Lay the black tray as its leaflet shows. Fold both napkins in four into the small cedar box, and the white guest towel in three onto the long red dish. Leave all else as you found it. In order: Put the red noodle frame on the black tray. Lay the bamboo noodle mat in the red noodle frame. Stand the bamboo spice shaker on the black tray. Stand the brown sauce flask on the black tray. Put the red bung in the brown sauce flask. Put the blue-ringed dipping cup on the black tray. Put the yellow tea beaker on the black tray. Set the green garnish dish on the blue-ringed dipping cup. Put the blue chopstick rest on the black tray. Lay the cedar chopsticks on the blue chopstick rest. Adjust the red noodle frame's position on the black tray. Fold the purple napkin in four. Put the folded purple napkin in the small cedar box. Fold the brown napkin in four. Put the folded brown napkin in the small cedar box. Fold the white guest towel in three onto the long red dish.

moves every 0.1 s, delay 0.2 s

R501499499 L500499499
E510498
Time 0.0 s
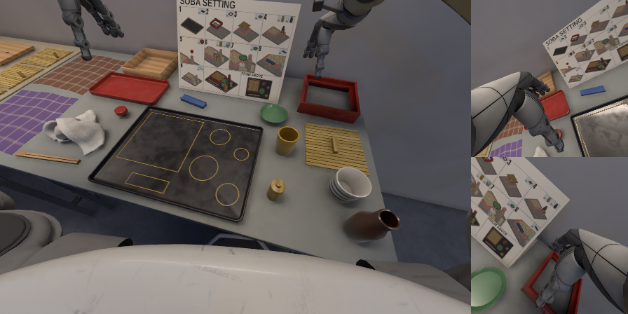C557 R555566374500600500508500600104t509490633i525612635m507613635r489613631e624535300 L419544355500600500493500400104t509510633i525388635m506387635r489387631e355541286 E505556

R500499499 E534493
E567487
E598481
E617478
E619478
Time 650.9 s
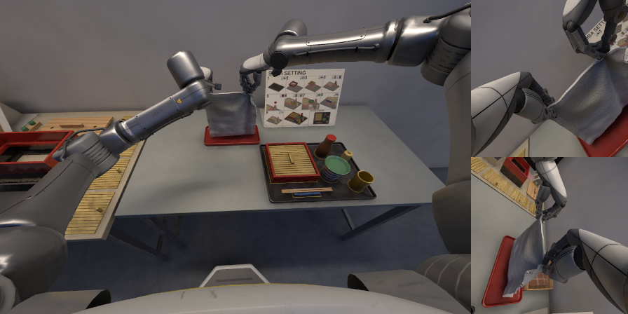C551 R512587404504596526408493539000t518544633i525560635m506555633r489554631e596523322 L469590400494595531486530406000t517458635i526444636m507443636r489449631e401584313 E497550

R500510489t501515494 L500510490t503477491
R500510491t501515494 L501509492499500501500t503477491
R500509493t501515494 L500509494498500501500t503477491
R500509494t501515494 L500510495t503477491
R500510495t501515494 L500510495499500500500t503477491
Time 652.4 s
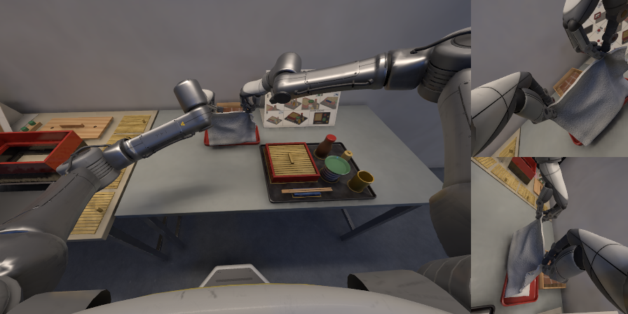C551 R512604397504596526408493539000t518544633i525560635m506555633r489554631e600531322 L469608393494596526486525404000t517458635i526444636m507443636r489449631e399593308 E497550

Rt501515494 Lt503477491
Rt501515494 L499499499t503477491
Rt501515494 Lt503477491
Rt501515494 Lt503477491
Rt501515494 Lt503477491
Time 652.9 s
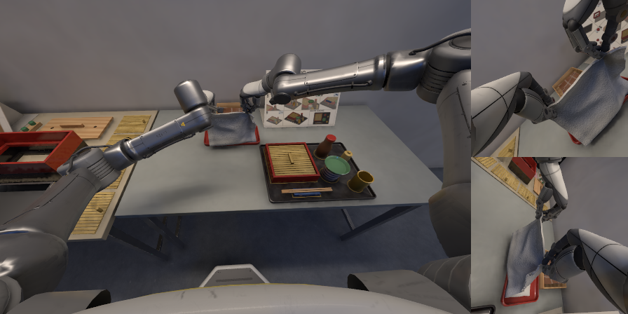C551 R512605397504596526408493539000t518544633i525560635m506555633r489554631e600532322 L469608393493597525486524404000t517458635i526444636m507443636r489449631e399593308 E497550

Rt501515494 Lt503477491
Rt501515494 L500499499t503477491
R500500500t501515494 L500499501t503477491
R500501503t501515494 L500500503t503477491
R499502505t501515494 L499502506t503477491
R498503507501500500500t501515494e490500505 L499503508499500501500t503477491
R499504509t501515494e489502506 L499504510t503477491
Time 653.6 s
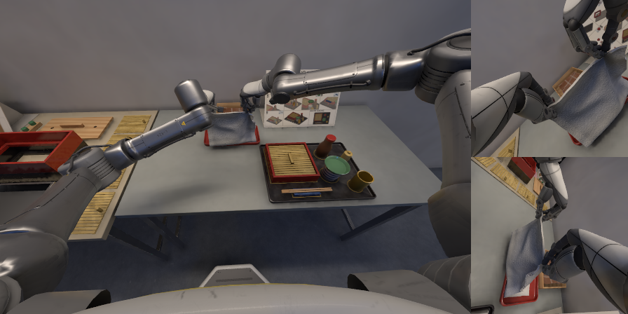C551 R512605398504596526408493539000t518544633i525560635m506555633r489554631e599532322 L469609394493597525486524404000t517458635i526444636m507443636r489449631e400593308 E497550

R499505511t501515494 L499504512499500500500t503477491
R499506512t501515494 L499504513499500500500t503477491
R499506512t501515494 L499505514499500500500t503477491
R499506513t501515494 L499506514499500500500t503477491
R499506513t501515494 L499506514498501500500t503477491
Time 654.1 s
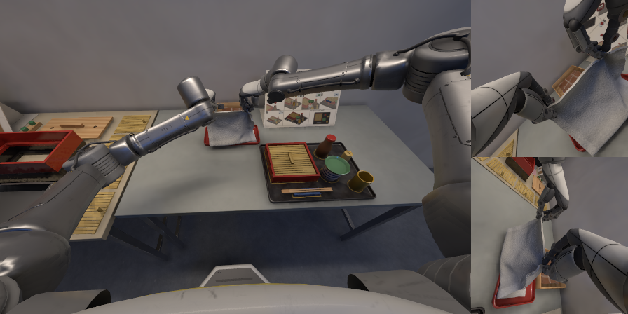C551 R512608405504596527408493539000t518544633i525560635m506555633r489554631e595533324 L469611401492597522486521403000t517458635i526444636m507443636r489449631e402592310 E497550

R499506512t501515494 L499506513t503477491
R499506511t501515494 L499506512499500500500t503477491
R499506510t501515494 L499506511t503477491
R499507509t501515494 L499506511t503477491
R499507509t501515494 L499506510500500501500t503477491
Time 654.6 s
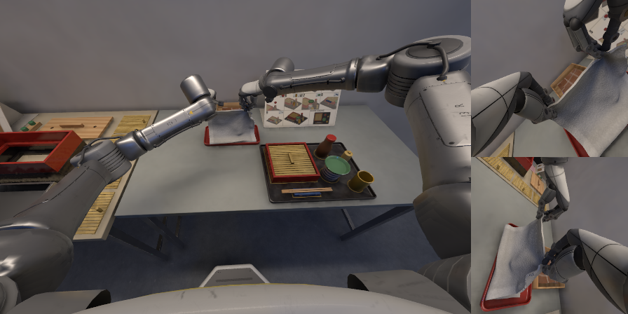C551 R511612412503596526408492539000t518544633i525560635m506555633r489554631e590537327 L468615409492598519485518403000t517458635i526444636m507443636r489449631e407590312 E497550

R499507509t501515494 L499507509t503477491
R499508509t501515494 L499508509500500500500t503477491
R500509509t501515494 L499509510t503477491
R499509509t501515494 L500509510499500500500t503477491
R500510509t501515494 L499510509t503477491
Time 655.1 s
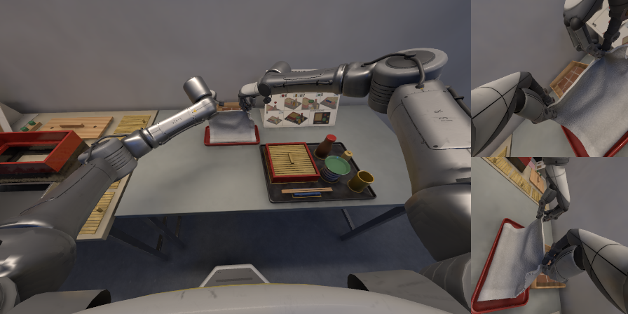C551 R511617418503596526408492539000t518544633i525560635m506555633r489554631e585542329 L468620415492598518485517403000t517458635i526444636m507443636r489449631e411590314 E497550

R499511508t501515494e485514505 L499510509t503477491
R499510508t501515494 L499510509500500500500t503477491
R499509508t501515494 L499509508t503477491
R500509507t501515494 L499509508500500500500t503477491
R499508506t501515494 L500508507t503477491
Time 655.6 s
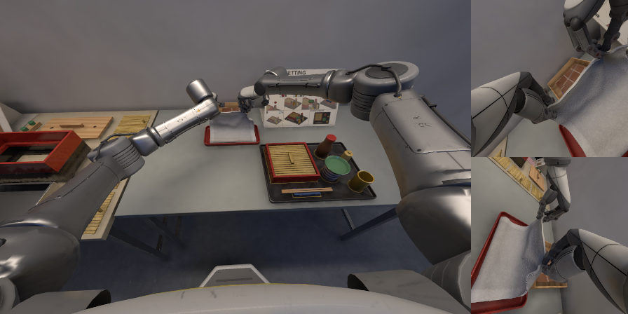C551 R510623424503596527408492539000t518544633i525560635m506555633r489554631e579549331 L468626421492598516485515402000t517458635i526444636m507443636r489449631e416590315 E497550

R500507505t501515494 L500507505500500500500t503477491
R500506503501500500500t501515494 L499506504t503477491
R500504502t501515494 L499504503t503477491
R499502501t501515494 L500502501t503477491
Rt501515494 L500501500t503477491
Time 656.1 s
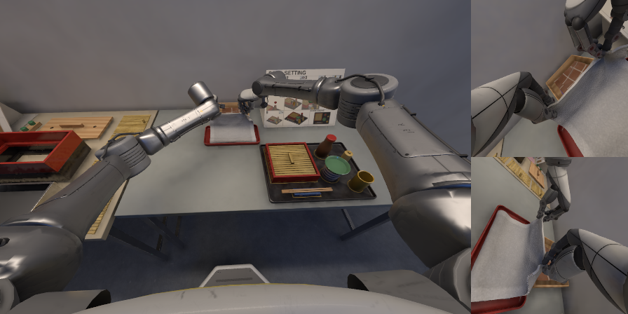C551 R510628428503596527408492539000t518544633i525560635m506555633r489554631e574555332 L467631425492598516485514402000t517458635i526444636m507443636r489449631e420590316 E497550

R500499498t501515494 Lt503477491
Rt501515494 Lt503477491
Rt501515494 Lt503477491
Rt501515494 Lt503477491
Rt501515494 Lt503477491
Rt501515494 Lt503477491
Rt501515494 Lt503477491
R499497497t501515494 Lt503477491
Rt501515494 Lt503477491
Rt501515494 Lt503477491
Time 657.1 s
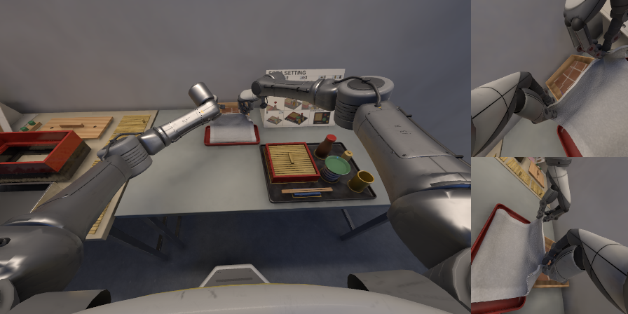C551 R510629428503596527408492539000t518544633i525560635m506555633r489554631e572556332 L468632426492598516485514402000t517458635i526444636m507443636r489449631e421590317 E497550

Rt501515494 Lt503477491
Rt501515494 Lt503477491
R500499497t501515494 Lt503477491
R500500496t501515494 L499500497t503477491
R500501495t501515494 L499501496501500500500t503477491
R500502494501500500500t501515494 L500502495502500499500t503477491
R501503492502500500500t501515494 L500503493503500499500t503477491e496505497
R501505491502500500500t501515494 L500504492505500499500t503477491
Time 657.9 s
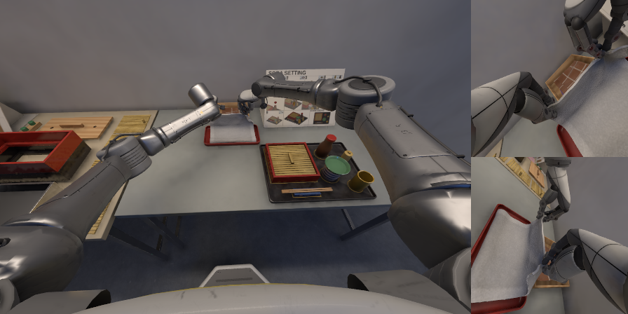C551 R510629428503596527408492539000t518544633i525560635m506555633r489554631e573556332 L467632425492598516485515402000t517458635i526444636m507443636r489449631e420590316 E497550

R501506489502500500500t501515494 L500505491505500499500t503477491
R501507488502500500500t501515494e504497499 L499506491505500499500t503477491
R500506488503500500500t501515494e504496499 L500505491505500499500t503477491
R501505489503500500500t501515494e505501499 L500506490505500499500t503477491
R501506489502500501500t501515494e504502499 L500506490505500500500t503477491
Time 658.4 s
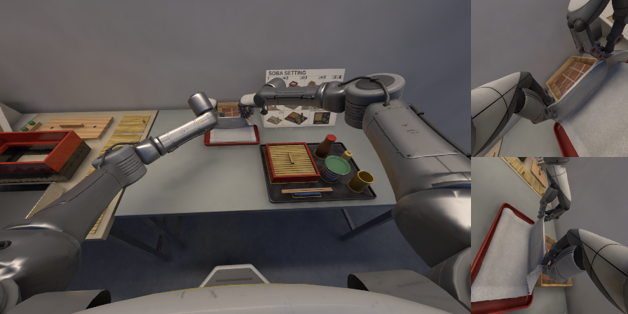C551 R511633424503595530408491539000t518544633i525560635m506555633r489554631e578554331 L467635422493597524485523404000t517458635i526444636m507443636r489449631e416596312 E497550

R501507488502500501500t501515494e504502499 L500505490505500500500t503477491
R501506488502500500500t501515494 L500505490504500499500t503477491
R501506487t501515494 L500504490504500499500t503477491
R500507486502500500500t501515494 L500505490505500499500t503477491
R500507486t501515494 L500505489505500499500t503477491
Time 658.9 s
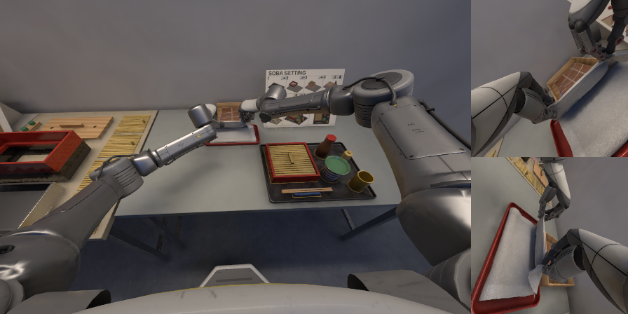C551 R511636420503594534408489539000t518545633i525560635m506555633r489554631e582554330 L468638418494594533486532406000t517458635i526444636m507442636r489449631e412603307 E497550

R501507487502500501500t501515494 L500505488505500499500t503477491
R501507487502500501500t501515494 L500505488505500499500t503477491
R501506487502500500500t501515494 L500505489505500499500t503477491
R501505489502500500500t501515494 L500504490504500499500t503477491
R500505489502499501500t501515494 L500504490504500500500t503477491e497507493
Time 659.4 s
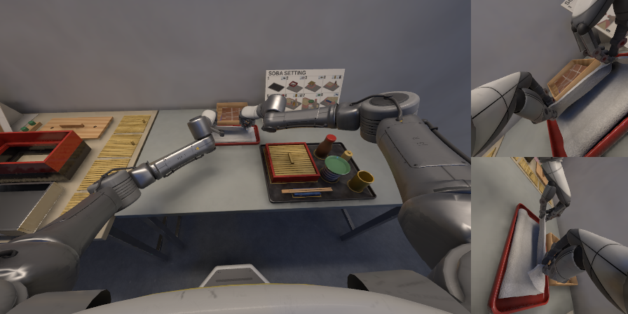C551 R512640414502593537409487538000t518545633i525560635m506555633r489554631e590564326 L468641412496591542486541410000t517458635i526444636m507442636r489449631e409610300 E497550

R500506489t501515494 L500504490503500500500t503477491
R501506488501500500500t501515494 L500504490503500499500t503477491
R501505489502500500500t501515494 L500503490503500499500t503477491
R501505488t501515494 L500504490503500500500t503477491
R501505488501500500500t501515495 L500504491503500500500t503477491
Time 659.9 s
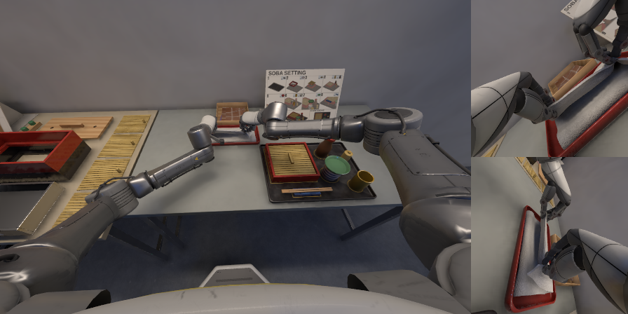C551 R512643408502592540408486538000t518545633i525560635m506555633r489554631e595572323 L468643408497588548487547413000t517458635i526444636m507442636r489449631e408615295 E497550

R501504489501500500500t501515495 L500504491503500499500t503477491
R500504491501500500500t501515494i497488496m500499500r500499500 L500503492t503477491
R500503492t501515494i497487496 L500502493502500500500t503477491
R500502493501500500500t501515494m500498500r500499500 L500502495t503477491
R500501495t501515494i498486495r500499500 L500501496501500500500t503477491
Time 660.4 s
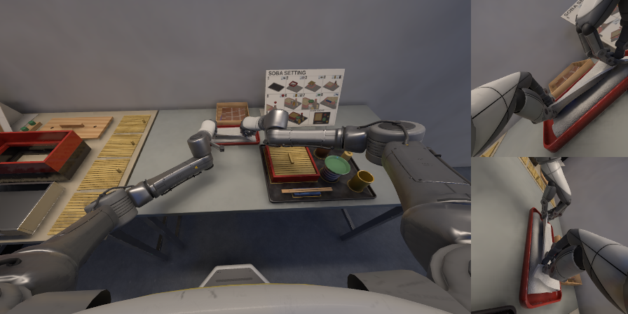C551 R513646403502591542408485537000t518545633i525561636m506555633r489554631e599578319 L468646404498585552487551415000t517458635i526444636m507442636r489449631e407620290 E497550

Rt501515494m500498499r500499500 Lt503477491
Rt501516494r500499500 Lt503477491
Rt501516494 Lt503477491
Rt501515494 Lt503477491
Rt501515494 Lt503477491
Rt501515494 Lt503477491
R500499499t501515494 Lt503477491
R500499500t501515494 Lt503477491
Rt501515494 Lt503477491
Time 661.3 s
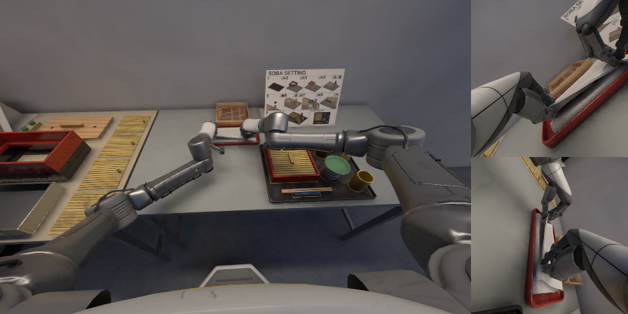C551 R513647402502590543408484537000t518546633i526560636m507554633r489552631e600580318 L469646402497585553487553416000t517458635i526444636m507442636r489449631e407621289 E497550

Rt501515494 Lt503477491
Rt501515494 Lt503477491
Rt501515494 Lt503477491
Rt501512495i497489496m499500500r500502500 Lt502481493i497511496m499505497r500497500
Rt499500498i498499498m500508501r499510501 Lt500495497i498499499m499497499r500491500
Rt498487501i499509499m500511501r500514500 Lt499508499i499489499m499489499r500480502
Rt497484501i499511499m500515501r500517500 Lt498512499i499488499m500487500r500486500
Rt497485501i500511500m500511501r500510500 Lt498514500i500486499m500489500r500490499
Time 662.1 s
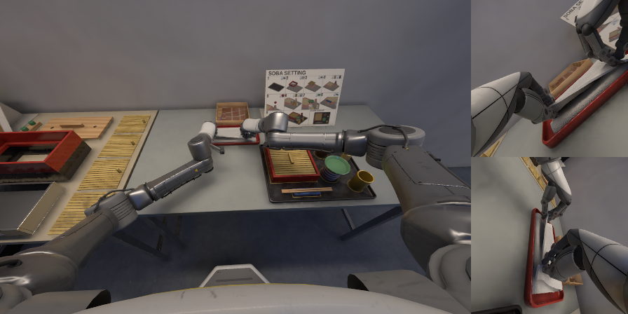C551 R513647402502590543408484537000t518545633i526560636m506557634r489556631e600580318 L469646402497585553487553416000t517458635i526443636m507441636r489445631e407621289 E497550

Rt499494500i500505500m500506501r500506500 Lt499507500i500493500m500496500r500496499
Ri500501500
hold
hold
Rt500499500m500501500r500501500 Lr500499500
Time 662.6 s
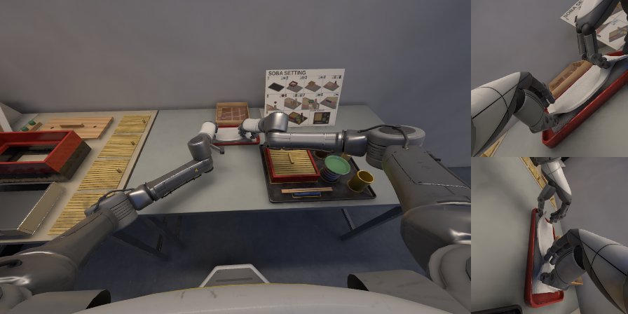C551 R513647402502590543408484537026t515529634i525572635m506572635r489572631e600580318 L469646402497585553487553416027t515471634i525428635m506428635r489428631e407621289 E497550

R499495498t499496500i500504500m500504500r500504500 L500498495t499503500i500496500m500496500r500496500
R499490497t499493500i500508500m500508500r500507500 L500497489t499507500i500493500m500492500r500492500
R500484495t499492500i500508500m500508500r500508500e502485504 L499496483t499508500i500492500m500492500r500492500
R500481494e503482504 L499495480m500495500
R500478492e505484502 L500492478
R500477489499500500500e506485501 L499488477r500499500
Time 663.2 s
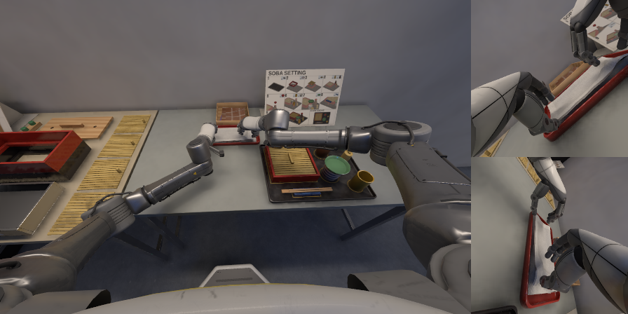C551 R513643401502590543408484537042t514522634i525580635m506580635r489581631e601577318 L468645397497584553487553416042t514478634i525420635m506420635r489420631e405622286 E497550

R501477486498500500500 L498484479
R500479484 L498481481e489495497
R501481483498500500500 L497479482499500500500e489493500
R501480483 L497478484
R501480482498500499500 L497478485497500500500
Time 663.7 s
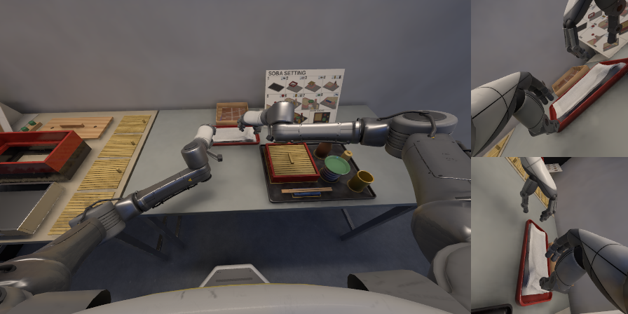C551 R513631394502591541409485537044t514520634i525581635m506581635r489582631e606569318 L468638386497584554487553416044t514479634i525419635m507419635r489418631e399623282 E497550

R501480482 L497477486496500501500
R501481482498500500500 L497476486495500501500
R501481483498500500500 L496477487495500501500e492487510
R500482484498500500500 L496478488496500501500
R500484486 L497480489497500501500
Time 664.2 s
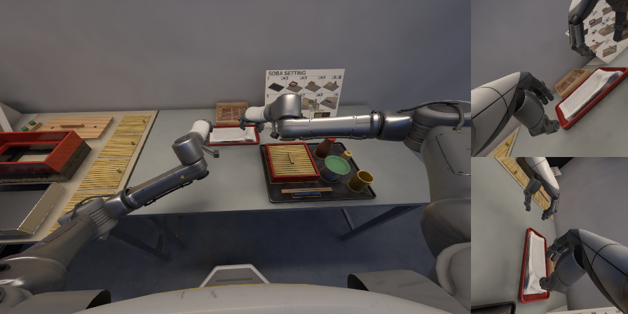C551 R514621385502592539409486538044t514520634i525581635m506581635r489582631e612561316 L466626378497588548487547413044t514480634i525419635m507419635r489418631e395619283 E497550

R500487488499500499500 L498484492497500501500
R501491491499500499500 L499489494
R500495495 L499494496499500500500
R499498498
hold
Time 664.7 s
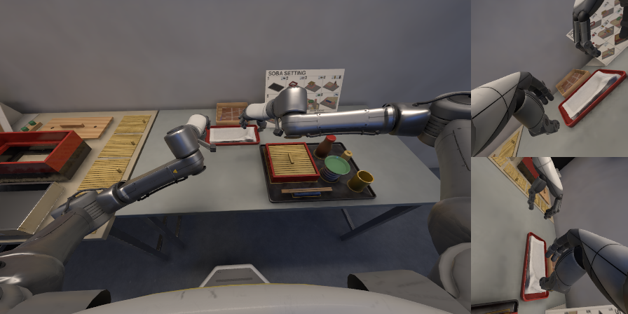C551 R515614379503593537409488539044t514520634i525581635m506581635r489582631e615555314 L465618374496590544486543411044t514480634i525419635m507419635r489418631e392615287 E497550

hold
hold
hold
hold
hold
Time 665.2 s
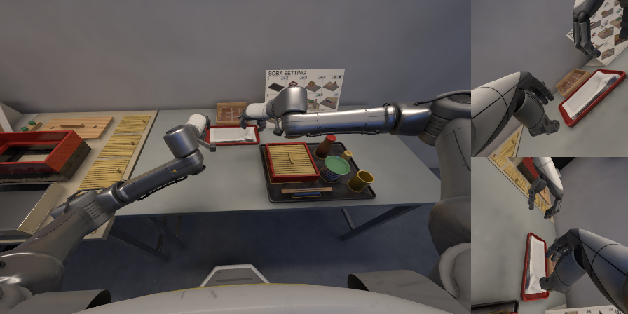C551 R514614379503593537409488538044t514520634i525581635m506581635r489582631e615555314 L465618374496590544486543411044t514480634i525419635m507419635r489418631e392614287 E497550

hold
hold
hold
hold
hold
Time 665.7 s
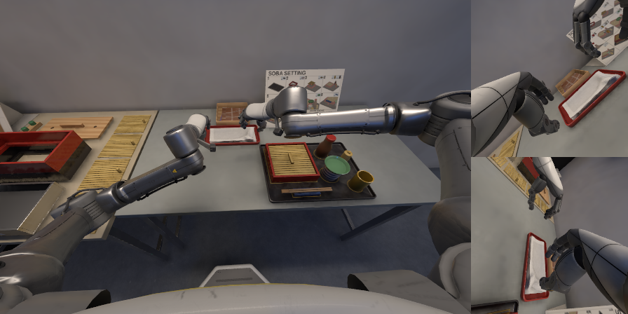C551 R514614379503593537409488538044t514520634i525581635m506581635r489582631e615555314 L465618374496590544486543411044t514480634i525419635m507419635r489418631e392614287 E497550

done
